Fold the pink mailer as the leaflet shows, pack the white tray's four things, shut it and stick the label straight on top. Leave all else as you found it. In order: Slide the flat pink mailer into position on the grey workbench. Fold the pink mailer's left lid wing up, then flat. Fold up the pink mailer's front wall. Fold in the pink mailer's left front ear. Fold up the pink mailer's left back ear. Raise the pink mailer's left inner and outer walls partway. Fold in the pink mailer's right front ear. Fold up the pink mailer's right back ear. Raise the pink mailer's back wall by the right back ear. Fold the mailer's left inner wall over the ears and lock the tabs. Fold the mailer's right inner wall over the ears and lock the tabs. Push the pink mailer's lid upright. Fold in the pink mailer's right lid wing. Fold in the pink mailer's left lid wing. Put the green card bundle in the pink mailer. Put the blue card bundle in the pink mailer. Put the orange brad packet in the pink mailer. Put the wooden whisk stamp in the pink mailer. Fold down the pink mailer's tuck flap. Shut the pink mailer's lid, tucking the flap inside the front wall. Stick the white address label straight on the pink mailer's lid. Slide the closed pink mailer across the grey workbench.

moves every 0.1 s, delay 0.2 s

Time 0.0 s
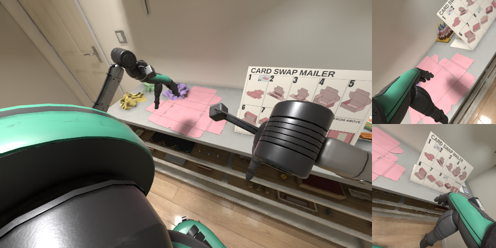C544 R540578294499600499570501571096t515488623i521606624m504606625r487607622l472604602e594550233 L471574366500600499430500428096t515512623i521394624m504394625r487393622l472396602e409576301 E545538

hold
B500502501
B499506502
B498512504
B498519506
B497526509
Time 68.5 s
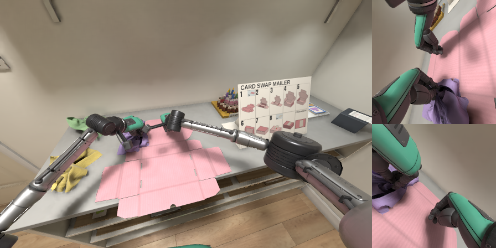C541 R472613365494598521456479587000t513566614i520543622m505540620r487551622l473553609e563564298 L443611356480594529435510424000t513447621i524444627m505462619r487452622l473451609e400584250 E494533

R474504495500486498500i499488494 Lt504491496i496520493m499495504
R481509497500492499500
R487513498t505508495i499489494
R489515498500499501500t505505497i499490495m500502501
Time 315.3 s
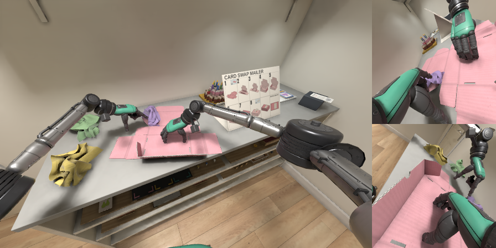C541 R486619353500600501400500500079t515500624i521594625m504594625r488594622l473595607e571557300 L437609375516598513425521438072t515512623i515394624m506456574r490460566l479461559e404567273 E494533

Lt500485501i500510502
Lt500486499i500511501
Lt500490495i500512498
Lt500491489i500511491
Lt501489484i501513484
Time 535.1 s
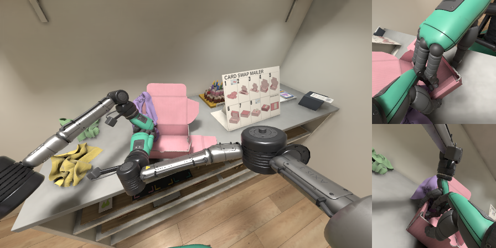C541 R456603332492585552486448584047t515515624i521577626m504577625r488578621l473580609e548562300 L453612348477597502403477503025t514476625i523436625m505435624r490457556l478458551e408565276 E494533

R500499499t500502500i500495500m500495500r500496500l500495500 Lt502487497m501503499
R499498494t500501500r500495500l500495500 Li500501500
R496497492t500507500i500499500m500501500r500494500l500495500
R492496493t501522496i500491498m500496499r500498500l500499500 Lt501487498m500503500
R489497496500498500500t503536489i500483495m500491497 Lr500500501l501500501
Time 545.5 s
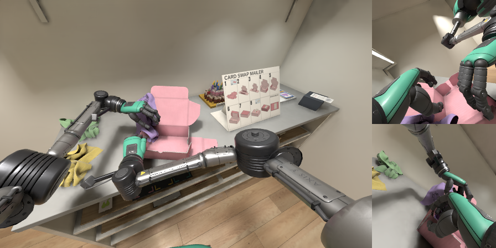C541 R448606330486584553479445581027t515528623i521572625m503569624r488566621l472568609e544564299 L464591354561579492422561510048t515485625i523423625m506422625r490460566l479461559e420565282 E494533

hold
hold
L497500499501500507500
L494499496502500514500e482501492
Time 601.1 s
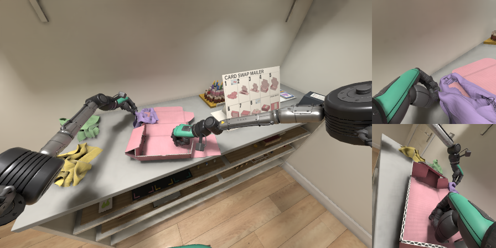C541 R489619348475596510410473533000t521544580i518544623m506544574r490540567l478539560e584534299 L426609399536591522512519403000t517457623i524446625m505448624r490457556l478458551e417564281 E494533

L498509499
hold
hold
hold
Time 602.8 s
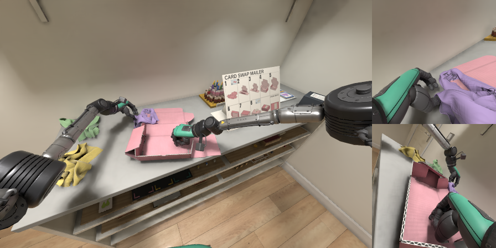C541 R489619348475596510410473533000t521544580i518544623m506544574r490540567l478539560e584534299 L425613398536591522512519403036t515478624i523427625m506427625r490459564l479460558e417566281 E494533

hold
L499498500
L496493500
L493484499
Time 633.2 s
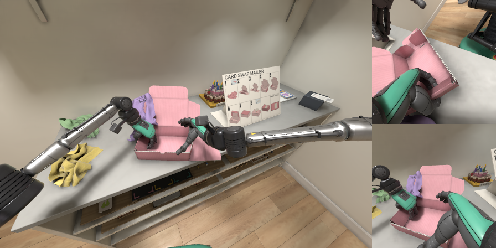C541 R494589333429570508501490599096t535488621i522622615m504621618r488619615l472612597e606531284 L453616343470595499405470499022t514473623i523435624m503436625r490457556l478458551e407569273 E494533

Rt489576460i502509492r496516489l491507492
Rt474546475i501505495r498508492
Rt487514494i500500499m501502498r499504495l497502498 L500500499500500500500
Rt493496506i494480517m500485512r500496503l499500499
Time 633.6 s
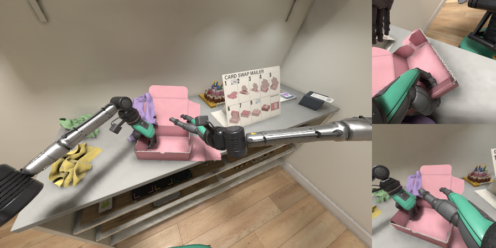C541 R494589333429570508501490599039t573593578i526642599m504651604r483642601l462621588e606530284 L453616344471596500404471499022t514473623i523435624m503436625r490457556l478458551e407569273 E494533

Rt492480513i491449529m499438521r501463520l501482513
Rt481467512i492420523m501402493r505415509l508445516 L500499500
Rt470459501i497429508m503417458r507408466l515423488
Rt471465493m500459455r505443448l514441460
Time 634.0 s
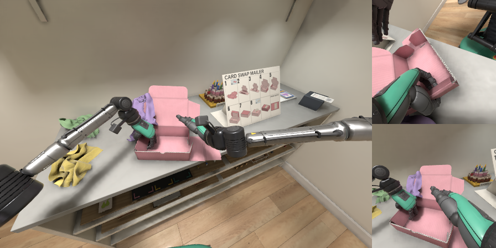C541 R494589333429570508501490599004t556588586i518607623m504607625r484617615l462610596e606531284 L453616343471596500404471499022t514473623i523435624m503436625r490457556l478458551e407569273 E494533

Rt481478495i501487497m501490474r502484465l511477462
Rt490488498i500495499r501498491l503497483
Rt496497497i500498499m500500496r500500495l501500494
R496500499502501497500t498498499i500498499
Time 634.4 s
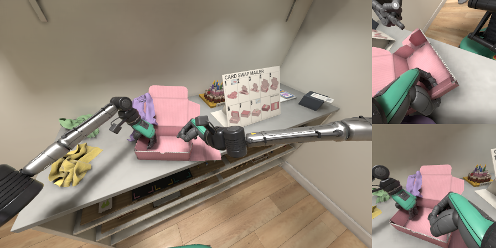C541 R494589333429570508501490599000t525547584i517551625m506544577r490540570l477539564e606531284 L453616343471596500404471499022t514473623i523435624m503436625r490457556l478458551e407569273 E494533

R487500497505503491500t499499498
R479501495508505487500t499500498l500500499e467490526 Lm502520488
R476502495510506485500t499501498e456487530
R476502495510506484500i500502501e453490528
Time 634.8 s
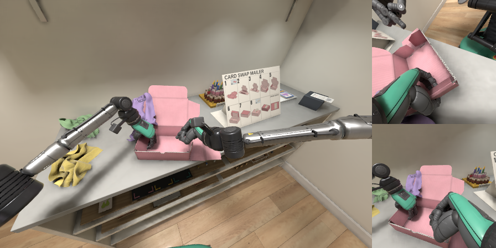C541 R491590332435575513503485599000t522543582i518546624m506544574r490540566l478539560e599529290 L453616343470596500404470499022t514472623i523435624m503437625r490457556l478458551e407569273 E494533

R477502495509506484500i500502501e449493525
R476502494509506484500e445494522 Le498497500
R474504494509507484500e442497519
R469503495510506485500e438499514
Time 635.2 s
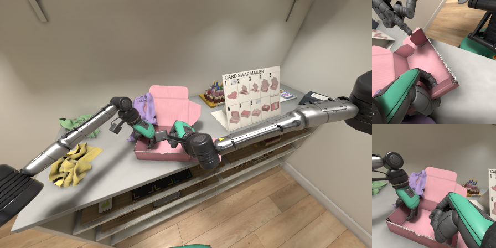C541 R482591331454584529506471595000t521544581i518547624m506544574r490540566l478539560e578525300 L453616343471596500404471499021t514472623i523435624m504437625r490457556l478458551e407568273 E494533

R465506496509505487500
R462506497507504490500e445518505
R461508498503503494500e456524502
R464508500e464519499
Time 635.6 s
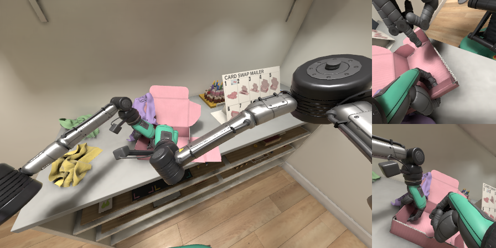C541 R470593330474587543506457590000t521544580i518547624m506544574r490540566l478539560e554528304 L453616344471596500404471499021t513472623i523435624m504437625r490457556l478458551e407568273 E494533

R468508502
R473508502
R477508502
R484506502e487512497
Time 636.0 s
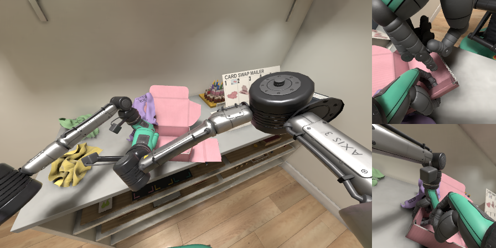C541 R456597329479587544506456590000t521544580i518547624m506544574r490540566l478539560e541535303 L453616343471596499404471499021t513472623i523435624m504437625r490457556l478458551e407568273 E494533

R492503501e496508499
hold
hold
hold
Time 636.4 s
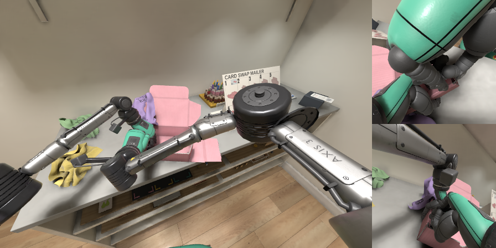C541 R450599330478587544506456590000t521544580i518547624m506544574r490540566l478539560e537538302 L453616343471596500404471499021t513472623i523435624m504437625r490457556l478458551e407568273 E494533

hold
hold
R501499500
hold
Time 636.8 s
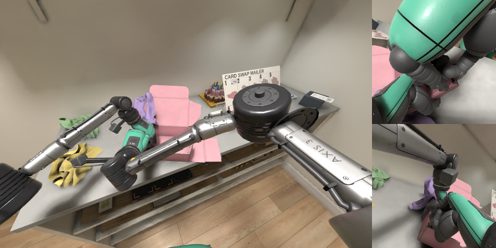C541 R450599330478587544506456590000t521544580i518547624m506544574r490540566l478539560e537538303 L453616343471596500404471499021t513472623i523435624m504437625r490457556l478458551e407568273 E494533

hold
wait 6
R500504499 Lt505469488i497513497m501518490
R500508499e501511499 Lt504477492i498509498m502514492
R500510500e502516499 Lt504482495i498506499m502512493
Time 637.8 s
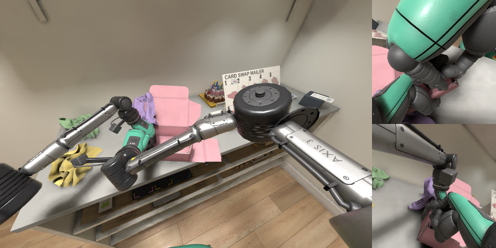C541 R450599330478587544506456590000t521544580i518547624m506544574r490540566l478539560e537538303 L453616343471596500404471499021t513472623i523435624m504437625r490457556l478458551e407568273 E494533

R501509500e503515499 Lt504486496i499505499m501509494
R502510500e502514499 Lt503488497i499504500m500508496
R502511501500500499500i499501500e502513499 Lt504490498i500503500m499507497
Ri499501500 Lt504492498i500502500m499506497
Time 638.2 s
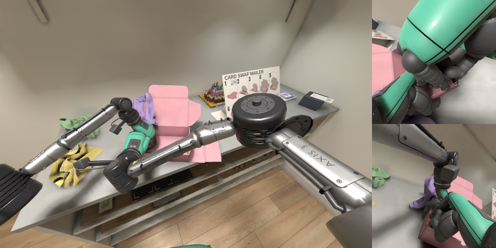C541 R450601330477586545506455589000t521544580i518548625m506544574r490540566l478539560e538544303 L453617344471596500404471499023t513473623i522434624m507436624r490457556l478458551e407568273 E494533

R502511502 Lt504493499
hold
Lt504493499i500502500
hold
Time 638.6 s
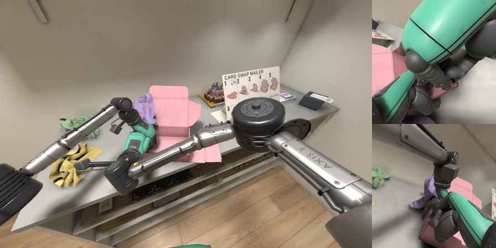C541 R450602330477586546506454589000t521544580i517548624m506544574r490540566l478539560e539545303 L453617344471596500404471499025t514473623i523433624m506434625r490457556l478458551e407568273 E494533

Lm500507497
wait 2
R502511501i499502501 Lt503495499i500502500m500506497
R503513501
R503514501 Lt503496499i500501500
R504515501 Lm500507497
R505516501 Lm500507497
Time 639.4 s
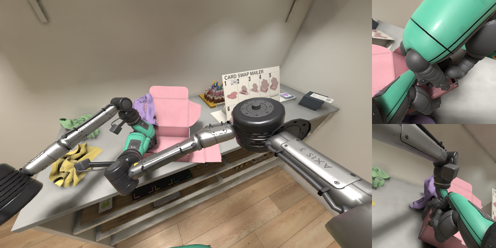C541 R450602330477586546506454589000t521544580i517550625m506544574r490540566l478539560e539545303 L453617344471596500404471499026t514474623i523432625m507432625r490457556l478458551e407568273 E494533

Lt502496499
Ri500497499
Ri500496499
hold
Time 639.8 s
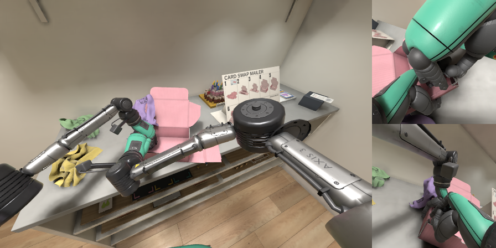C541 R450602330477585546506454588000t521544580i516552626m506544574r490540566l478539560e539546303 L453617344471596500404471499028t515474623i523430625m507431626r490457556l478458551e407568273 E494533

Ri501494498 Lt502496500
R503515502
Ri501493497
Ri500495498 Lt503492498i500507499m499512495
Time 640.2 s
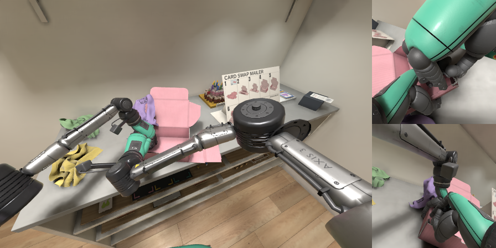C541 R450602330477585547506453588000t521544580i517552626m506544574r490540566l478539560e539546303 L453617344470596500404470499029t515475624i523430625m507431626r490457556l478458551e407568273 E494533

Ri500494498 L500496500t504480494i499514497m499519492r500501501l501500501
Ri501492497 L500495500t505467486i498521493m498526487
Ri501491497 L500494500t505466486i498522493
L500492501m501525486r500499499
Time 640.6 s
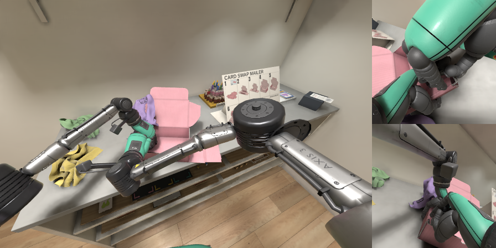C541 R450602330476585547506453588000t521544580i516552626m506544574r490540566l478539560e539546303 L453617344471596499404471499025t515472623i523431625m504433626r490458557l479458552e407568273 E494533

Ri501491497 Lt506467486i499519494m505522488l500500499
R503517502i501491497 L501492502
Ri501491497 L500492502t505468486i499518494
Ri501491497 Lm503524486
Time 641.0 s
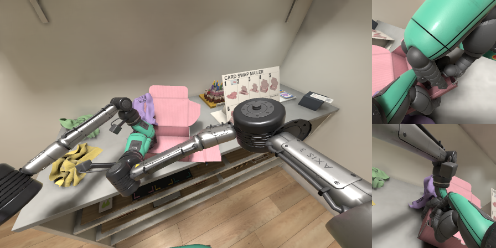C541 R450602330476585547506453588000t521544580i517549625m506544574r490540566l478539560e539545303 L452616344470595500405470499023t515471623i523432625m502434625r490457556l478458551e407568273 E494533

hold
Lt503469487m502521488
hold
hold
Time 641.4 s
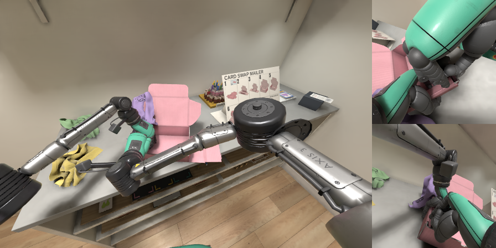C541 R450601330476585547507453588000t521544580i517546624m506544574r490540566l478539560e539545303 L452616344470595500405470499023t516471623i524431625m504434625r490457556l478458551e406568273 E494533

Ri501495498
hold
Ri501496498
Ri500496498 Lt501469487i497519494
hold
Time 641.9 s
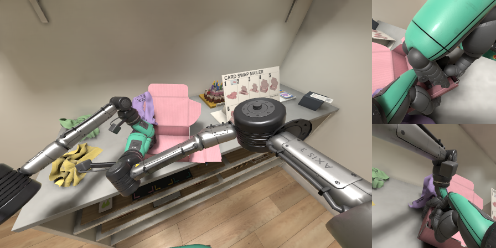C541 R450601330476585547507453588000t521544580i518546624m506544574r490540566l478539560e539545303 L452616344470595500405470499023t516471623i524431625m504434625r490457556l478458551e406568273 E494533

hold
Ri500497499
hold
Ri500496499
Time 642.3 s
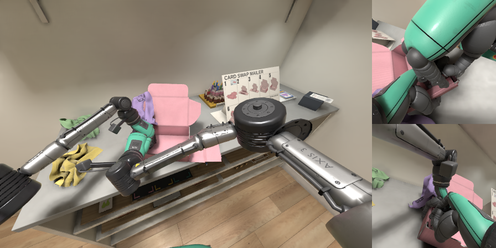C541 R450601330476585547507453588000t521544580i517546624m506544574r490540566l478539560e539545303 L452616344470595500405470499023t515471623i523431625m504434625r490457556l478458551e406568273 E494533

hold
Lt501473489i498518495
Ri500495498 L501497502t499480493i499514496m502517491
L501499502t498485495i499511497m502515492
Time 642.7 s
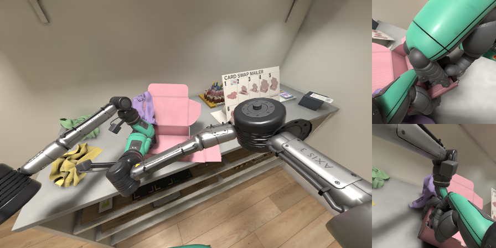C541 R450602330476585547507453588000t521544580i517546624m506544574r490540566l478539560e539545303 L452616344470595500405470499023t515471623i523431625m504434625r490457556l478458551e406568273 E494533

R502515502 L501501502t498488497i499510498m502513494
R502511502 L500501502t498491498i498508499m501511495
R501506502i500496498 Lt498492498i498507499m500510495
R500500502 Lt498492498i498506499m500509496
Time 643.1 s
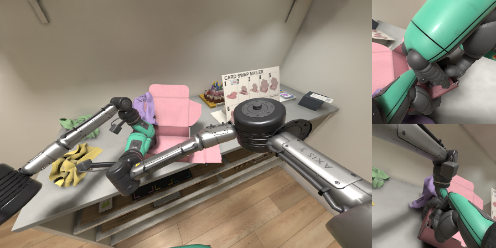C541 R450602330477586546506454589000t521544580i517546624m506544574r490540566l478539560e540545303 L453616344470595500405470499025t515473623i524432625m506434625r490457556l478458551e407568273 E494533

R498497502 Lt498492498i499505499m500508496
R496494501i500497499 Lt498492498
R496494501i499500500 L500502498i500503499
R497497501i500501501 Lt500492499m500507497
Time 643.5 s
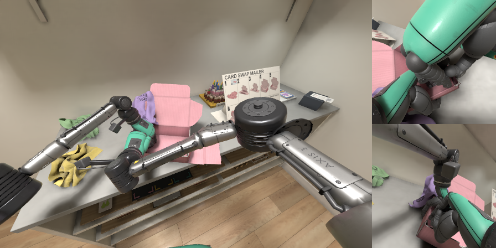C541 R450600330478587545506455589000t521543581i518543623m506544574r490540566l478539560e539545302 L453616344471596500404471499026t513474623i523433625m507434625r490457556l478458551e407568273 E494533

Ri500502501
R499500500i499503501 Li499503500
Ri499504501
hold
